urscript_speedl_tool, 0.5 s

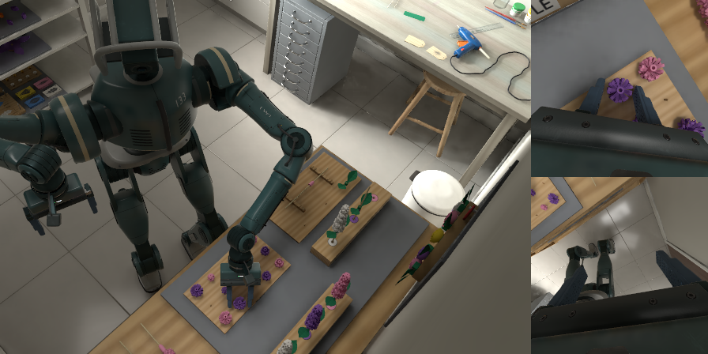R -374 984 553, 0 100 0, -86 0 -52, 110. L 34 1331 496, 3 85 -53, -100 0 -5, 46. Base. Camera 1369, 7 82 58, 100 -8 0

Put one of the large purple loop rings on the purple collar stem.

speedl(in_tool([0.000, 0.000, 0.000, 0.00, 0.00, 0.00]), a=5) # right
rq_move(0) # right
speedl(in_tool([0.000, 0.000, 0.000, -0.01, 0.00, 0.00]), a=5) # left
rq_move(185) # left
set_base([0.000, 0.000, 0.000])
